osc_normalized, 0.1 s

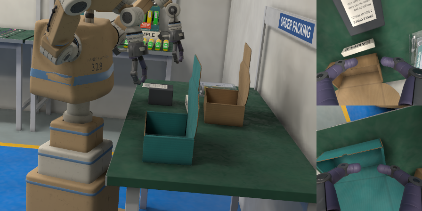R 369 -269 976, 21 0 -98, 0 100 0, 28, tips 0 -23 130, 0 22 131. L 369 272 976, 21 0 -98, 1 100 0, 42, tips 0 29 134, 0 -29 134. Base. Camera 880 -1854 1347, -26 93 -26, 95 29 8

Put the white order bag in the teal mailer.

[0.000, 0.000, 0.000, 0.000, 0.000, 0.000, 0.56, 0.000, 0.000, 0.000, 0.000, 0.000, 0.000, 0.000, 0.000, 0.000, 0.000, 0.000, 0.000, -0.68, 0.000, 0.074, 0.008, 0.000, -0.070, 0.007, 0.000, 0.000, 0.000]
